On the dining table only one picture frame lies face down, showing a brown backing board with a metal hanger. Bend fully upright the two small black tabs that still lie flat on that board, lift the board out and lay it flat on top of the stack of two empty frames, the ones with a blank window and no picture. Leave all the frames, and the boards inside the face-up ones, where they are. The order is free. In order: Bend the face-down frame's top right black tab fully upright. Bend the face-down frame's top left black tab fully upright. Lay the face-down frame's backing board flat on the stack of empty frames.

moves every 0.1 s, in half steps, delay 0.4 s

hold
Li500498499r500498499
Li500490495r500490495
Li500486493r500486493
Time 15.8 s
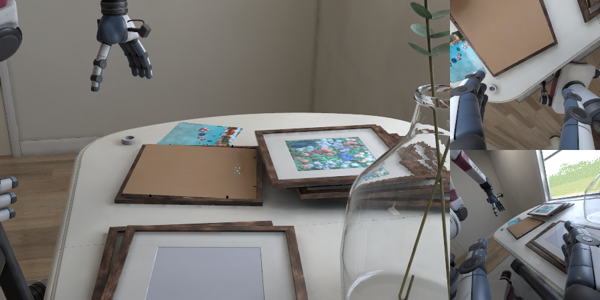C522 R415574411552507585582524448126t500425645i523574647m500574647r477574647e347507392 L438581563500600500442500418126t500576645i523426647m500426647r477426647e397480509

Li500480489r500480489
Li500485491r500485491
Li500487491r500487491
Li500491493r500491493
hold
Lt500499500m500501500
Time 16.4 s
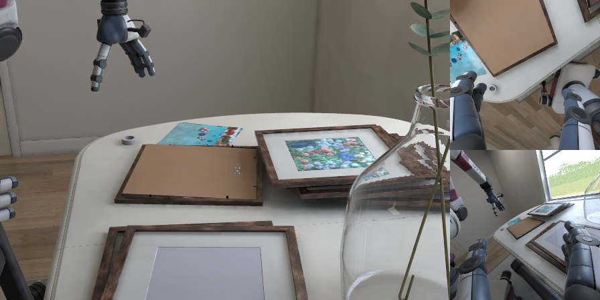C522 R415574411552507585582524448126t500425645i523574647m500574647r477574647e347507392 L438581563500600500442500418126t500576645i523412640m500426647r477412640e397480509

L508502499500498500500t500491500m500509500
L522504497500494500500t500488500m500512500
L546508493500486500500t500489500m500511500
L570512489500480500500t500491499m500511499
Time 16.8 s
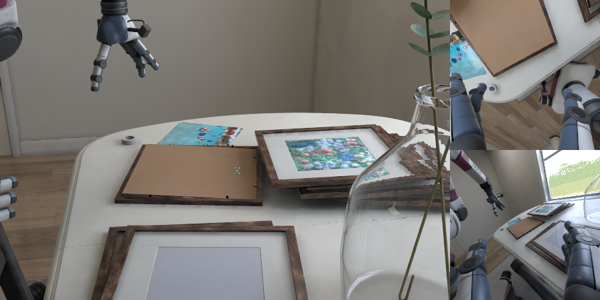C522 R415574411552507585582524448126t500425645i523574647m500574647r477574647e347507392 L438581563500600500442500418126t500576645i523398630m500426647r477398630e397480509

L585518488501476497500t500493500m500511500
L592524486501472497500t500494500m500511500
L590526486504472492500t500494500m500512500e555544482
L586528486509472484500t500493500m500512496
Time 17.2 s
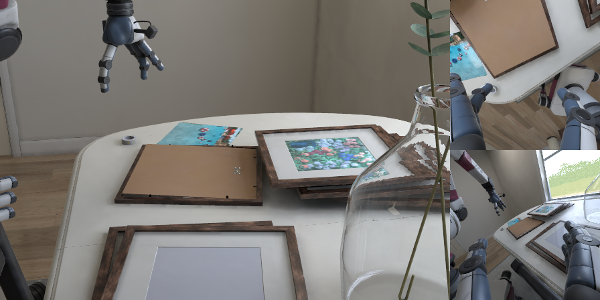C522 R415574411552507585582524448126t500425645i523574647m500574647r477574647e347507392 L443582562500600500446500416110t500565645i523398630m500438647r477398630e401482509

L578530486513474481500t500492499m500512491
L570528487514478478500t500491500m500513485
L564528489514480474500t500491499m500510488
L558528489516480473500t500491495m500503493
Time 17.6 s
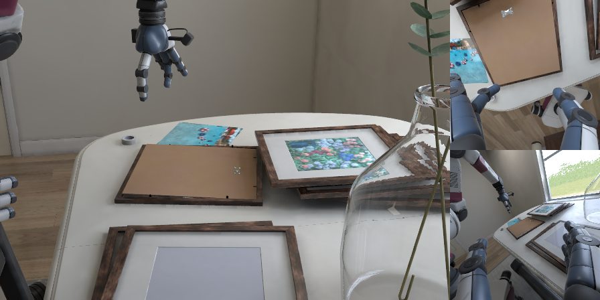C522 R415574411552507585582524448126t500425645i523574647m500574647r477574647e346507392 L462587559501600502464502407089t500558646i523398630m500451647r477398630e414490507

L552528491516482473500t500491492m500501498
L547530490516482471500t500491489e501526477
L546532491514482472500t500489488m500499500e502516487
L542532492514484472500t500490496i500501501m500508497r500501501e506512494
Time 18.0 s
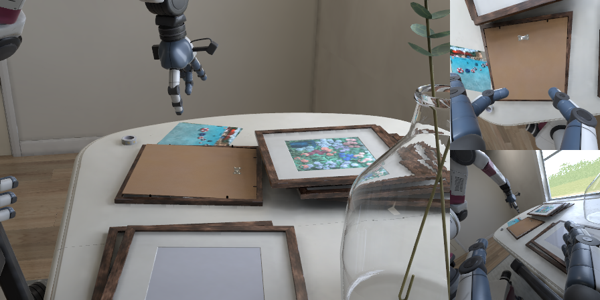C522 R415574411552507585582524448126t500425645i523574647m500574647r477574647e347507392 L477593557515598513482516403063t500549645i523398630m500468633r477398630e418499500

L542534492513486470500t500502501i500500499m500501499r500500499e510514499
L540534493511484471500t500501498e514510504
L538536494511484471500t500500496m500497501e522506514
L537538492511486469500t500496499i500499499m500508498r500499499
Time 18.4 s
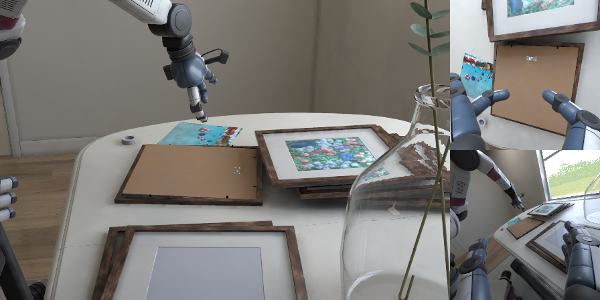C522 R415574411552507585582524448126t500425645i523574647m500574647r477574647e347507392 L488599555530591527500528404050t500536634i523398630m500469631r477398630e419505494

L535544492509486470500t500501500i500496496m500499500r500496496e550492561
L535546492504484469500t500499499i500496496m500502499r500496497
L535552492501482470500t500500498i500497498m500495501r500497498
L535560492499482471500m500497501r500496496
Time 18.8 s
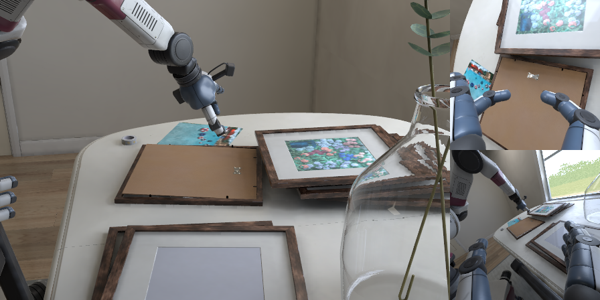C522 R415574411552507585582524448126t500425645i523574647m500574647r477574647e347507392 L497607554545580540518535408046t500533631i523401633m500470630r477401633e423509495

L527566493497486478500i500496496r500498498
L520568496496492487500r500497497
L513556500496496493500r500497497
L506538500r500496496
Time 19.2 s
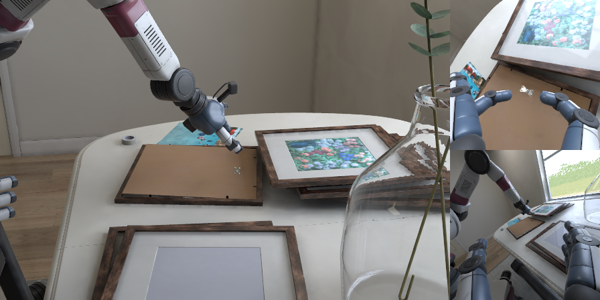C522 R415574411552507585582524448126t500425645i523574647m500574647r477574647e346507392 L505617553555568549537533413042t500532630i523402633m500472630r477400631e434511505

L502520499
L499508498
hold
hold
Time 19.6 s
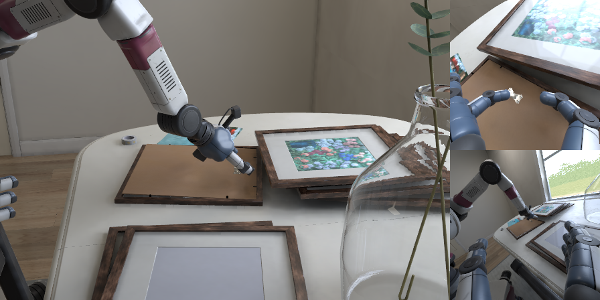C522 R415574411552507585582524448126t500425645i523574647m500574647r477574647e347507392 L510630552559562552547526416045t500532629i523398629m500470630r477400632e441524506

L502502499
L516510499
L530518496
L536518494
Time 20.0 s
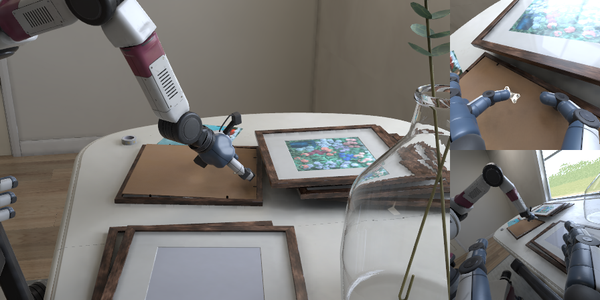C522 R415574411552507585582524448126t500425645i523574647m500574647r477574647e347507392 L510633552559562552547526415045t500532629i523398629m500470630r477400632e442526506

L537514492
L534510495
L528510497
L520510497
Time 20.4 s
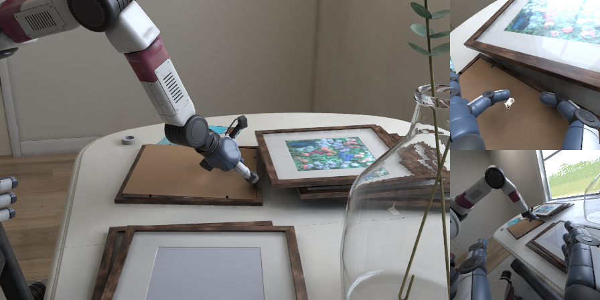C522 R415574411552507585582524448126t500425645i523574647m500574647r477574647e347507392 L514636551559562552547526416045t500532629i523398629m500470630r477400632e444529507

L513512500
L506514500
L500512500
L489508499e494508487
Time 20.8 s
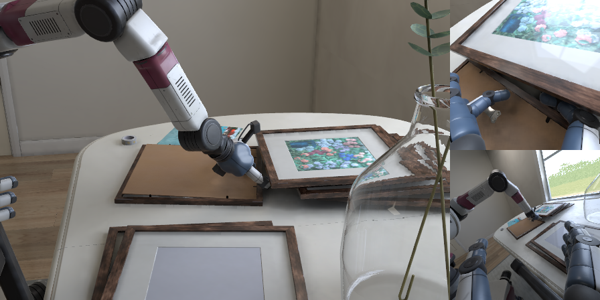C522 R415574411552507585582524448126t500425645i523574647m500574647r477574647e347507392 L521638550559562552547526415045t500532629i523398629m500470630r477400632e446534508

L479506501
L468506505
L467506513
L479504539
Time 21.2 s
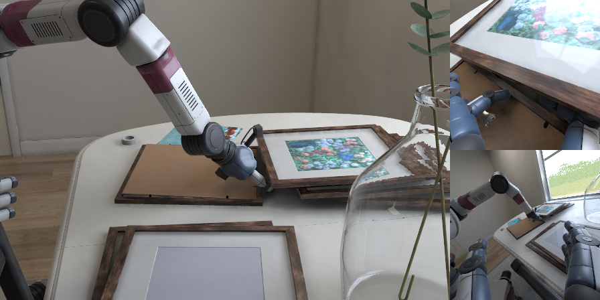C522 R415574411552507585582524448126t500425645i523574647m500574647r477574647e347507392 L522640551559562551547525415045t500532629i523398629m500470630r477400632e447537509

L497504566
L506504587
L504504594t500498500
L497504579
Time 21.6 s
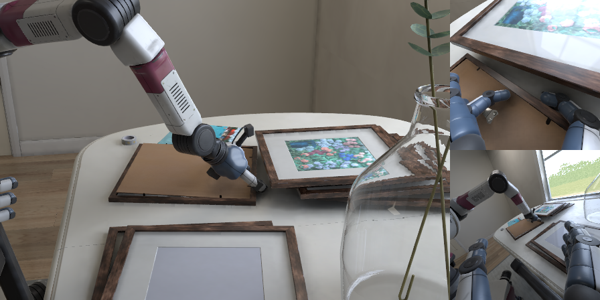C522 R415574411552507585582524448126t500425645i523574647m500574647r477574647e347507392 L517640552559562551547524415046t500533629i523398629m500470630r477400632e445536507

L488506557
L471506533t500498500
L453506516t500497500
L441506507
